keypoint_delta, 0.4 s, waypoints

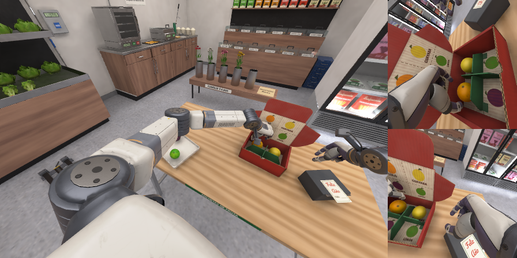R 529 461 332, -24 93 27, 72 -2 69, 14, tips 15 27 124, 15 67 125, 7 44 74, -10 40 66, -21 39 59. L 373 534 505, 11 94 33, -99 10 3, 40, tips 15 -9 124, 15 -83 126, 6 -44 65, -10 -41 57, -22 -42 52. Base. Head 43 42. Camera 629, 0 67 74, 100 0 0

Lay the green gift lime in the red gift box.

R501499500502500503495500497t500499500i499499499m500500499r500501500l500500500 L430470491504499498496501498t500499500i500499500m500501508r500501506l501502506 B500500500
